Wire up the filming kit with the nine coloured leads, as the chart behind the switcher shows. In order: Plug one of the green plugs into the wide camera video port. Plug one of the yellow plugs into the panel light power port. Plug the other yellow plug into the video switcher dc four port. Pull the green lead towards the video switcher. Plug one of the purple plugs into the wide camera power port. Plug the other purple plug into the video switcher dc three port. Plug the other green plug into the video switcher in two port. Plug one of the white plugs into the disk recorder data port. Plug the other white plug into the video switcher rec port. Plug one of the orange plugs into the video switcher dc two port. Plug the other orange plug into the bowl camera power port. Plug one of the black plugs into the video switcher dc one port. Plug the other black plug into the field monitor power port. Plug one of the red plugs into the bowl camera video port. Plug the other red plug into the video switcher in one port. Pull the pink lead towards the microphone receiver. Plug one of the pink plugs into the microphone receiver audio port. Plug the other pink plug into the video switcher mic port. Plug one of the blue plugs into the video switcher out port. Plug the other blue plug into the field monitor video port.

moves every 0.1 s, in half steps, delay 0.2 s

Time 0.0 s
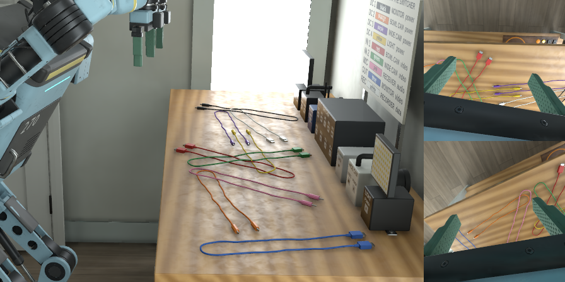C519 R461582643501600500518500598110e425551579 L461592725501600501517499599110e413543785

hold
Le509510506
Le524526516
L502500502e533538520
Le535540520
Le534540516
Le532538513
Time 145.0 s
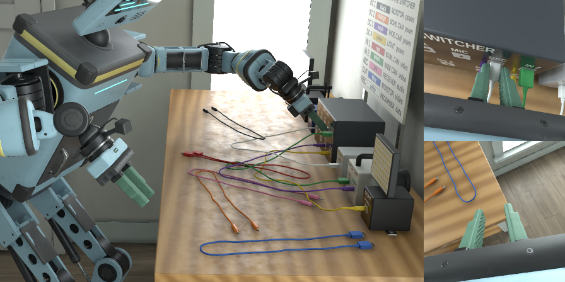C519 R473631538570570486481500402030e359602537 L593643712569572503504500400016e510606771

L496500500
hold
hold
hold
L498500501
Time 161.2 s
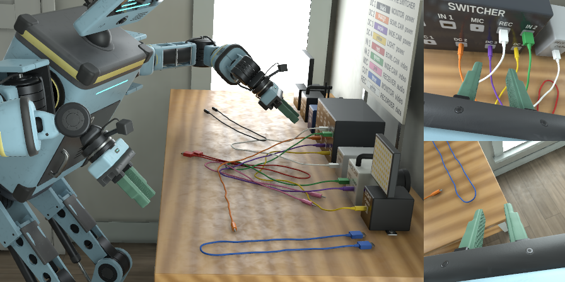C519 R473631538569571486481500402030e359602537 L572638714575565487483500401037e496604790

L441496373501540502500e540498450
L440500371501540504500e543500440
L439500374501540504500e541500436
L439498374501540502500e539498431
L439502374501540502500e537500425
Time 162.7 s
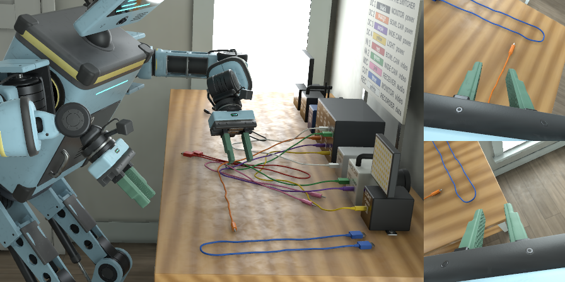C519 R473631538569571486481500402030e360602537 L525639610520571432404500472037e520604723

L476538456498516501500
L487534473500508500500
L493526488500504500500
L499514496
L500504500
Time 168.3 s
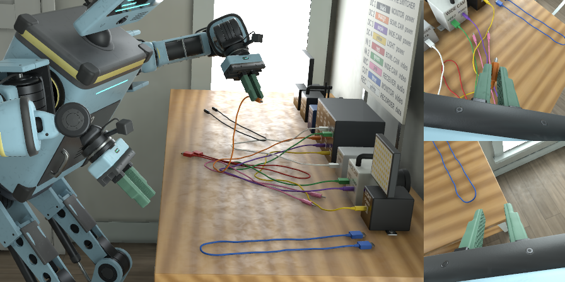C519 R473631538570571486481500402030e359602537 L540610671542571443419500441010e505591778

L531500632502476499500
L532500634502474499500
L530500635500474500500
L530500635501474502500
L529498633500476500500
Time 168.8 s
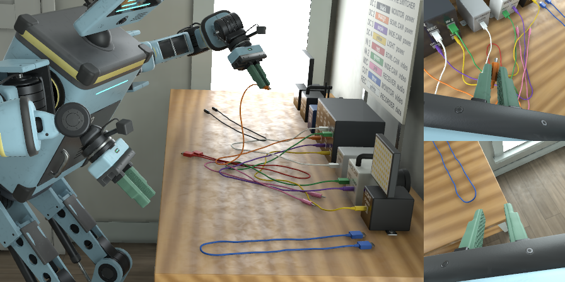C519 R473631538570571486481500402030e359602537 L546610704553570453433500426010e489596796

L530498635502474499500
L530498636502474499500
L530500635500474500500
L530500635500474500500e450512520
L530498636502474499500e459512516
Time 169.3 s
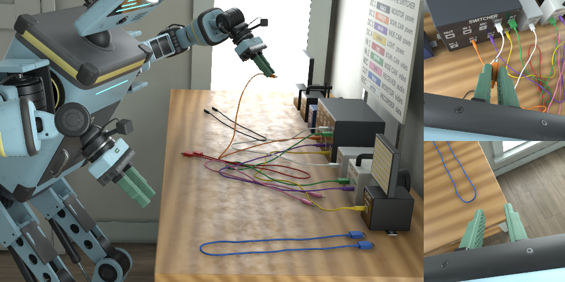C519 R473631538570571486481500402030e359602537 L554610744563571467454500411010e466600810

L529500633502476499500e466512511
L528516631500476500500e468510511
L526536625500476500500
L524558615500478500500
L522580605500480500500
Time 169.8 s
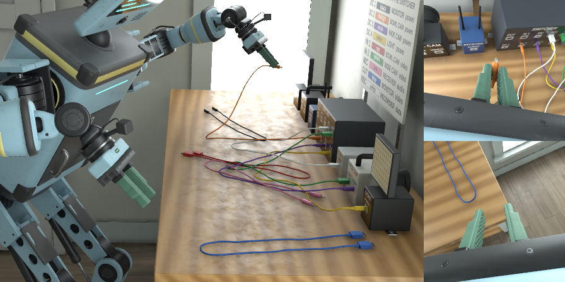C519 R473631538569571486481500402030e359602537 L560612777568571481473499404010e458603813

L521590601500480500500e478508504
L519592598500482500500e488510503
Re500502500 L521592595500482500500e500506500
L525590591500482500500e513500499
L539582566502488499500e536498494
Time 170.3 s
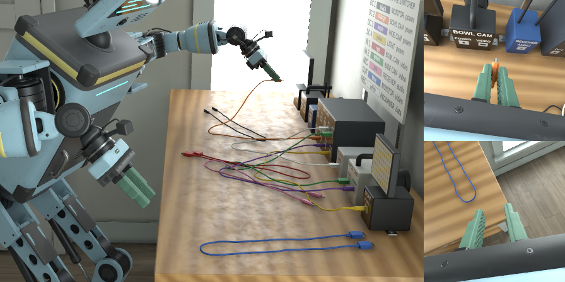C519 R473631538569571486481500402030e360603537 L565635809570571495493499400010e452605814

L550574540502492499500e553498488
L553558515500496500500
L548544502
L538528498
L523518499
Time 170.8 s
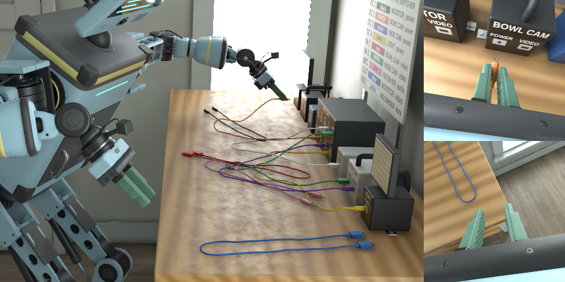C519 R474631538569571486481500402030e360603537 L576654822570571501502500400010e464604810

L511508500
hold
hold
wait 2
L499500498
hold
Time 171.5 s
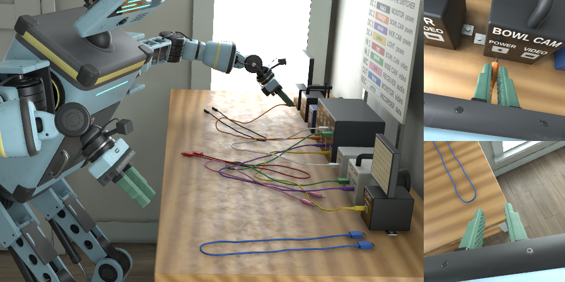C519 R473631538569571486481500402030e360603537 L580657822571571501502500400010e468604809

L499502498
hold
hold
hold
L507502497
L515502494500498500500
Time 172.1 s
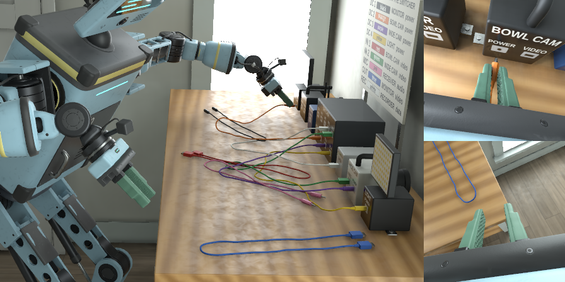C519 R473631538569571486481500402030e360603537 L580657822571571501502500400010e468604809

L519502494
L519502499
L517502500
L515500500
L511500500
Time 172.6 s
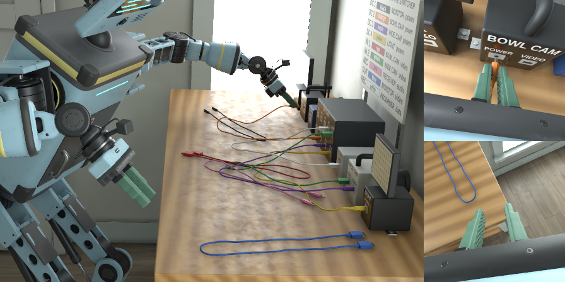C519 R473631538569571486481500402030e360603537 L585658822570571502503500400011e472604807

L506500500499500498500
L506500500
hold
hold
L513500499
L517500500
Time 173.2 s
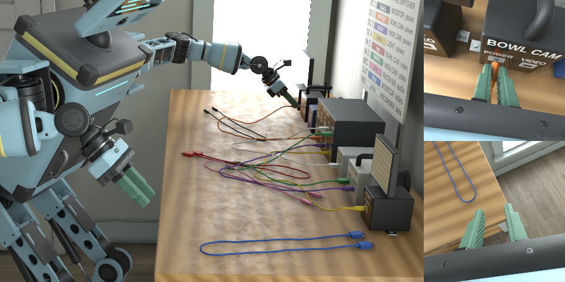C519 R473631538570571486481500402030e360603537 L585658822570571502503500400010e473604807

L522500500
L525500499
hold
hold
L509500501
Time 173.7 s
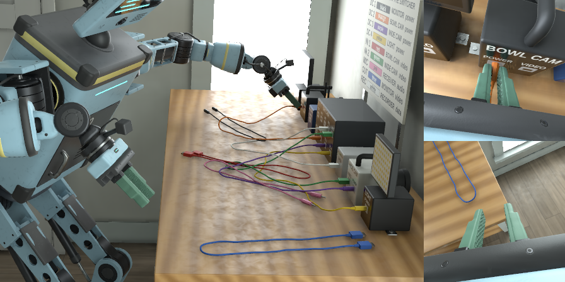C519 R473631538570571486481500402030e360603537 L587658822570572502503500400010e476604805

L504500499
L499500498
L497500499
L497500499
hold
hold
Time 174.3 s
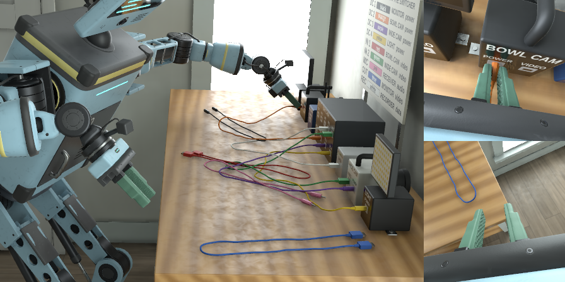C519 R474631538569571486481500402030e360603537 L587658822571571502503500400010e475604806

E508500
E530500
L496500500 E562500
E596500
E623500
E638500
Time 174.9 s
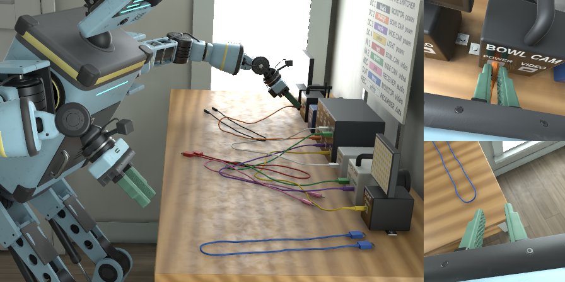C519 R474631538569571486481500402030e360603537 L587658822571570502503500400010e474604806

E639500
E626500
E600500
E564500
hold
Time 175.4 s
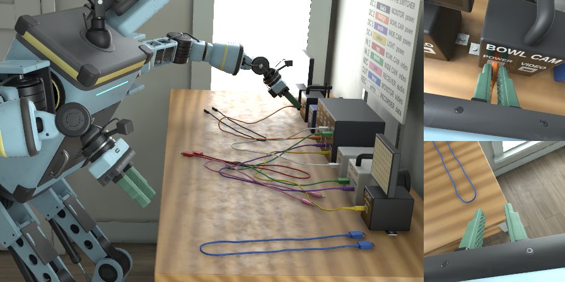C519 R474631538569571486481500402030e360603537 L587658822571570502503500400010e474604806

hold
hold
hold
hold
hold
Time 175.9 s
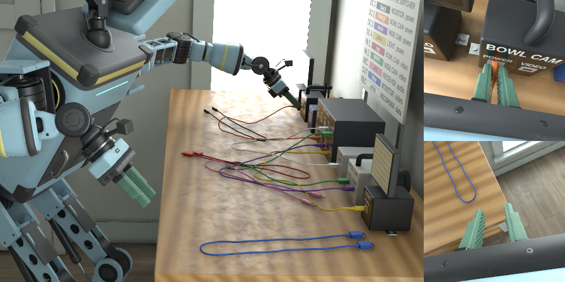C519 R474631538569571486481500402030e360603537 L587658822571570502503500400010e474604806

L500500500500500500500
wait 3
L500500500500500500512
L498500499
L496500499
L496500499499500502500
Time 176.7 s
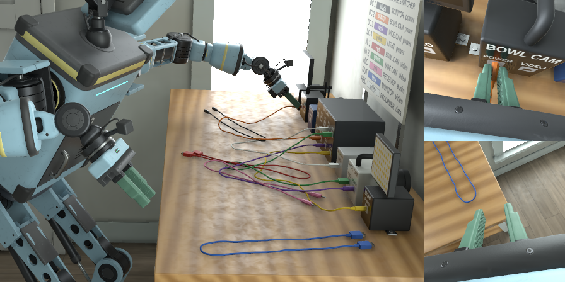C519 R473631538569571486481500402030e360603537 L587658822571570502503500400016e474604806

hold
L493494500
L483482500
L467466501
L454452501501496498515
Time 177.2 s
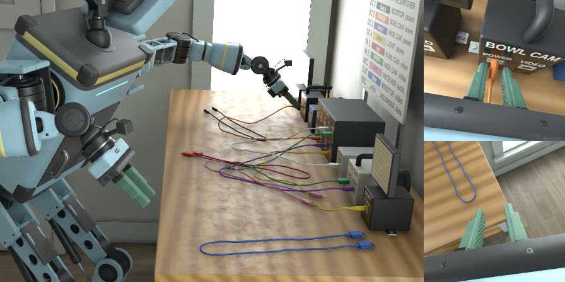C519 R474631538569571486481500402030e360603537 L586657821571571502503499400022e473604807

L443446500502484501500
L436442495502468501500
L433442493500456500500
L429446492500442500500e456504512
L423452490500432500500e474506505
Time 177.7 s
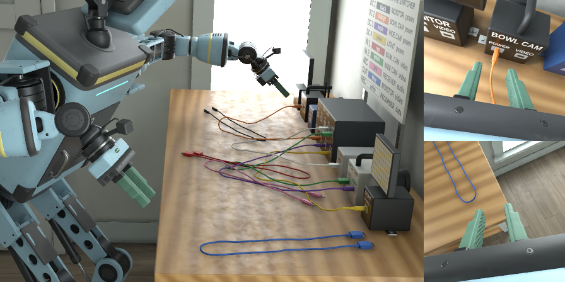C519 R473631538569571486481500402030e360603537 L571644820569571514519500402037e456603813

L421468489498426499500e490504503
L417486488498424499500
L416498485500424500500
L415502484499426502500
L413504483499426502500
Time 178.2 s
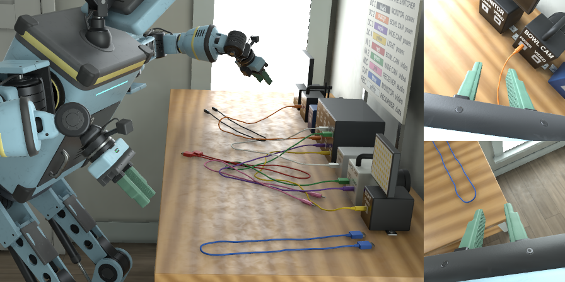C519 R473631538570571486481500402030e360602537 L552635817552570548569499428037e452603814

L416504483499428502500
L439506485499448502500
L463508490499468504500
L476510492499480504500
L480510493499482502500
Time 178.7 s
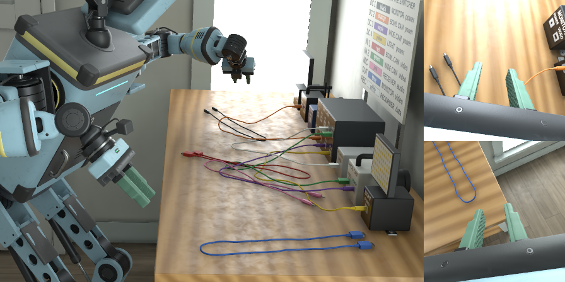C519 R474631538569571486481500402030e360602537 L531635812513570570599499483037e459602812

Re500502500 L479510495499482502500e506486499
L479510495499482502500e502474497
L478510493497482500500e502468497
L478510493497484500500e502472497
L473512493499480502500e502466497
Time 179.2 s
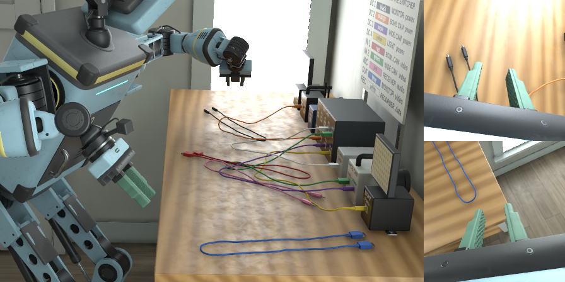C519 R473631538569571486481500402030e360603537 L525637811500571571600500500037e461598812

L464518491499472502500e506468495
L461520489499468502500e512466491
L461522489499468502500e510474493
L461532489499470502500e508488496
L466538489500472500500e506502499
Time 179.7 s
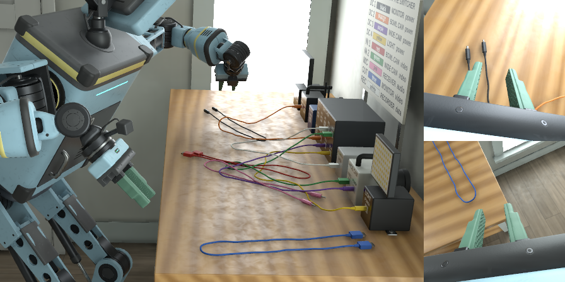C519 R473631538569571486481500402030e360603537 L518639808486571569598500520037e462591810

L476534492500480500500e506504499
L488526496499490502500e507500498
L496514499
hold
hold
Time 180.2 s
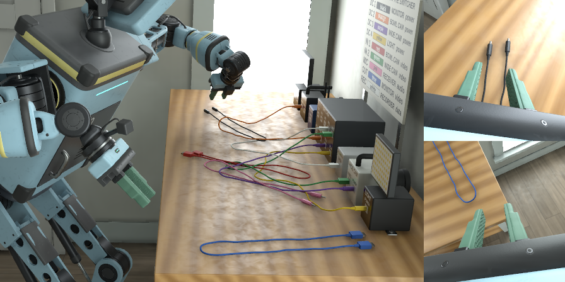C519 R474631538569571486481500402030e360603537 L511647806472571565592500540037e464590810

hold
L500500500
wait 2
L502498501
hold
L500500500
hold
L498502503500500500488
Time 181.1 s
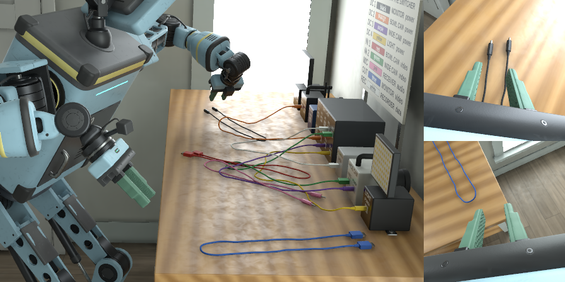C519 R473631538569571486481500402030e360603537 L511648806472571565592500540037e464590809

L492510511500498500500
L486520522e488472499
L478532536500496500500e484464498
L471540546500496500500
L469548549500496500500
L472552544500496500500
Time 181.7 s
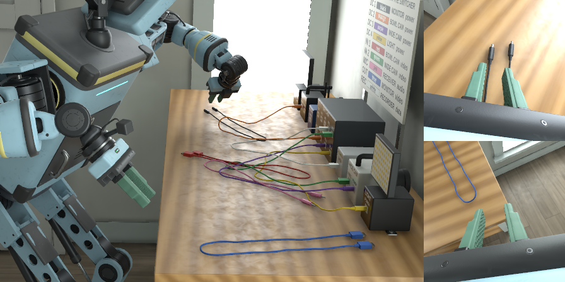C519 R473631538569571486481500402030e360603537 L508652811471571564591500542025e462585809

L479550532
L487542520
L494530511
L495520506500500500474
hold
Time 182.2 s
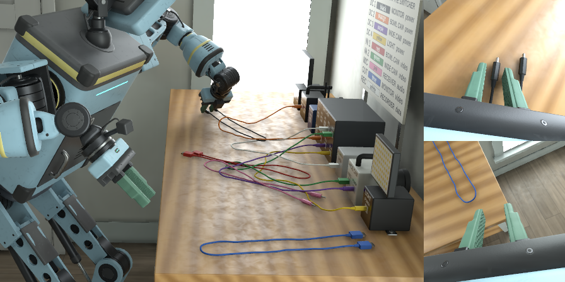C519 R473631538569571486481500402030e360603537 L501664821469571564590500544025e460583809

hold
hold
hold
hold
L506506505
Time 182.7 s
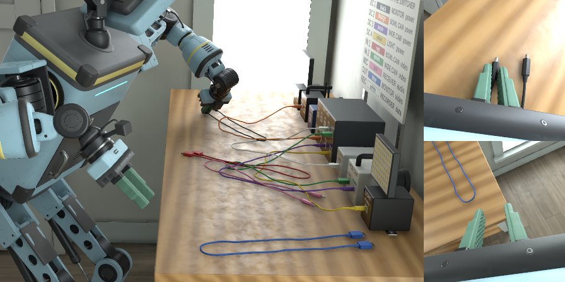C519 R473631537570571487481500402030e360603537 L500664820468570564590500544010e461583809

L508486499
L513456490
L514426478500502500500
L525406466500512500500
L537396460500524500500
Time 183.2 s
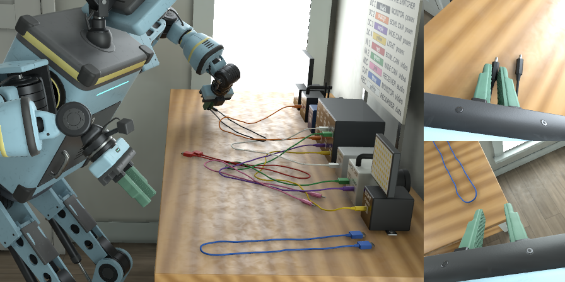C519 R474631538569571486481500402030e360603537 L503656818469571564590500544010e459580809

L546394457500536500500e496448482
L553396452500544500500e502414464
L558402446500548500500e503404452
L564406443500552500500e499434464
L575422436500560500500e501470481
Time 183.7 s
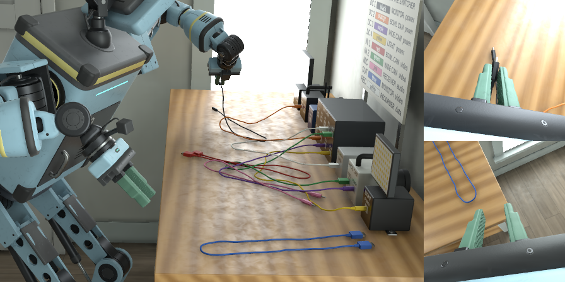C519 R473631538569571486481500402030e360603537 L516628806492571570599500511010e458563802

L585440426500570497500
L591462418500574497500
L593478412500576497500e525524506
L592504409498578499500e533540512
L589526409498578499500
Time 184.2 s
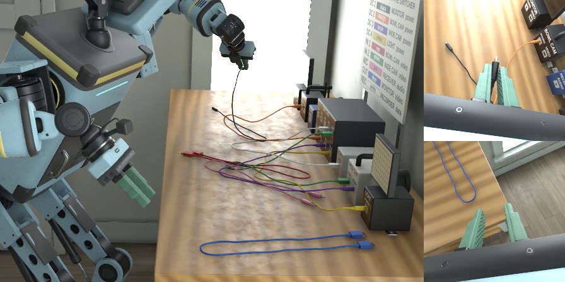C519 R473631538569571486481500402030e360603537 L536614788531571564590500457010e459559799

L585550411498574499500
L576568417497568498500
L566586427497560498500
L558598436497552498500
L553600442498546499500e544552495
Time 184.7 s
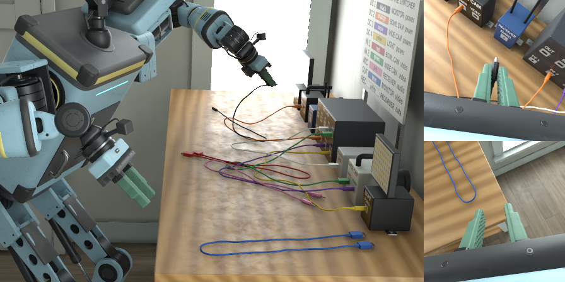C519 R473631538569571486481500402030e360603537 L560628763565571528539500408010e472574802

L552598449498542499500e543532485
L553586465498530499500e546510474
L557576483498518499500
L555560496
L546548504
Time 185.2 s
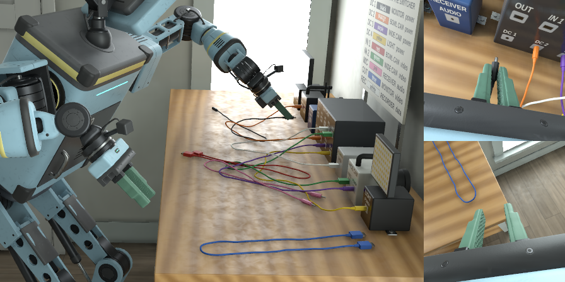C519 R473631538569571486481500402030e360603537 L574649751570571506508500400010e482581798

L534532505500500500500
L522520504
L512510504
hold
L500502500
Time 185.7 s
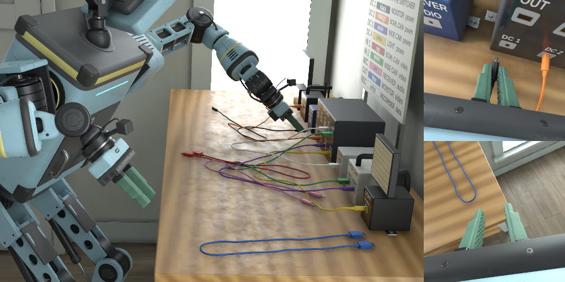C519 R474631538569571486481500402030e360603537 L584659751571571504505500400010e492581790

hold
L500500500
L506498492
L513496482
L515498483
L513500490499502502500
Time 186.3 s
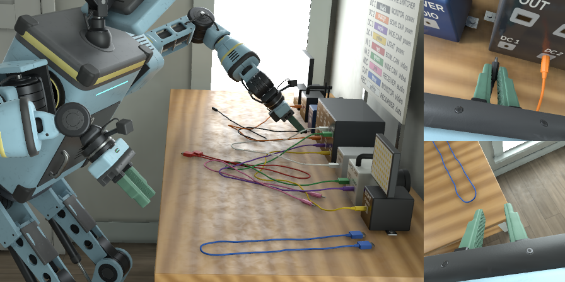C519 R473631538569571486481500402030e360603537 L585658750571571504505500400010e493581789

hold
L503498500500500500500
L500500500
hold
hold
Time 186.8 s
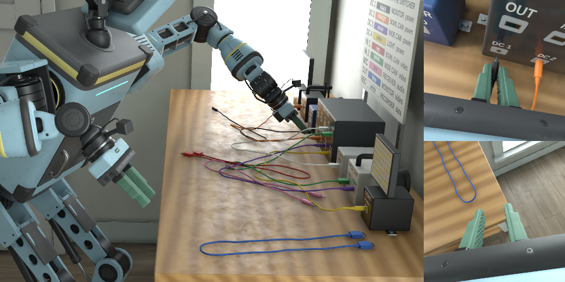C519 R473631538569571486481500402030e360603537 L587658748571571503505500400010e496580786

L504498501
L510498500
L513498500
L514500501
L514500501
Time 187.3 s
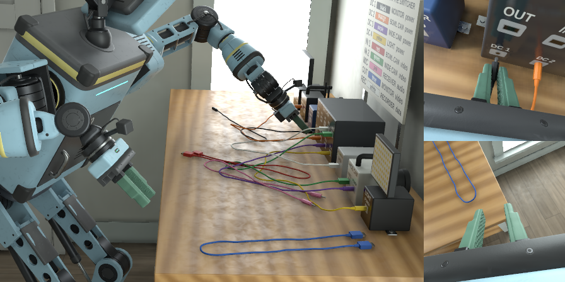C519 R473631538569571486481500402030e360603537 L589658748570571503505500400010e497579785

L513500500
L514500501
hold
hold
L504500501
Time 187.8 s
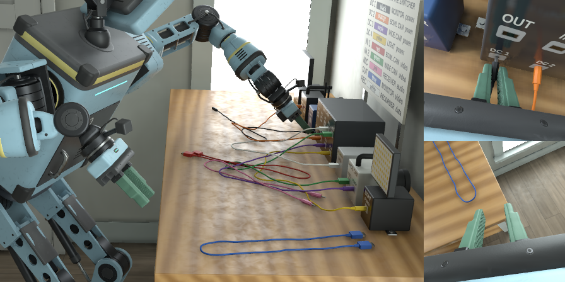C519 R473631538570571486481500402030e360603537 L590658748570572503505500400010e498579784

L497500500
L493500500501502498500
L493498500
L500498500
L508498499
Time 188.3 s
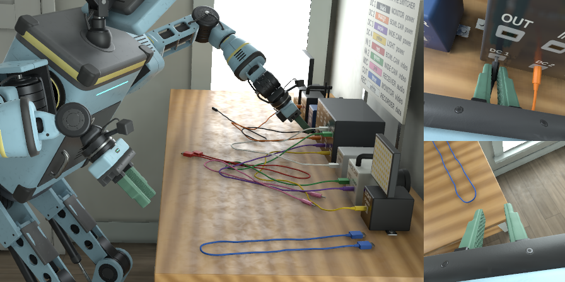C519 R473631538569571486481500402030e360603537 L589657748571571503504500400010e497579785

L513500500
L512500501
hold
L507500500
hold
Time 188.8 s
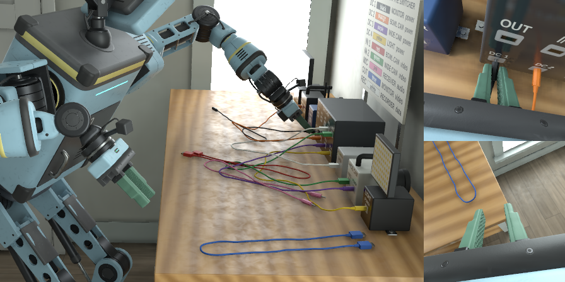C519 R473631538570571486481500402030e360603537 L591657748570571503504500400010e497579784

hold
L512500501
L516500502
L519500501
L520500503
hold
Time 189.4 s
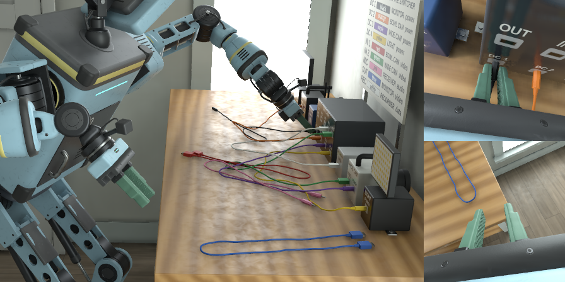C519 R473631538570571486481500402030e360603537 L592657748570571503504500400010e498578783

hold
L512500501
L504500501
L500500500
L497500500
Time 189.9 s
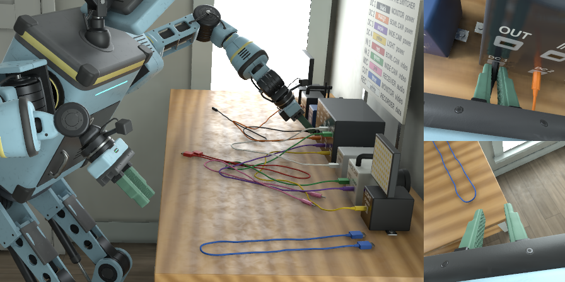C519 R473631538570571486481500402030e360603537 L592657748570572503504500400010e499578782

hold
hold
L497500500500500500512
hold
hold
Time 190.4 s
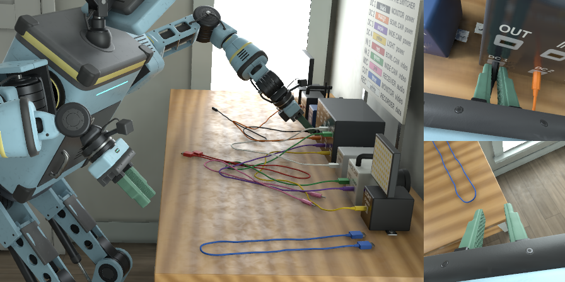C519 R474631538569571486481500402030e360603537 L592657748571571503504500400010e498579783

hold
L498498499
L488490499
L477476498
L461460499500498500500e468482526
L448448506500492500515e458482534
